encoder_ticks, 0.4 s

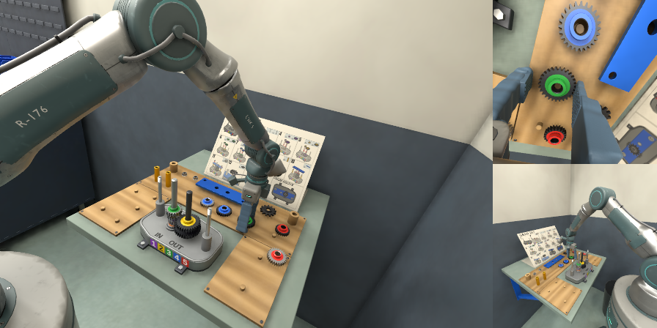R joints 43 48 89 4 39 58, 499 -428 12, 8 -2 -100, 96 -26 8, 67. Torso joints 198. Base. Camera -104 -390 503, 89 0 -45, 8 -98 16
2542,2594,3060,2095,2489,2713,67,198,0,0,2048

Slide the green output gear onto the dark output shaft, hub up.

2541,2594,3059,2094,2491,2715,43,198,0,0,2048
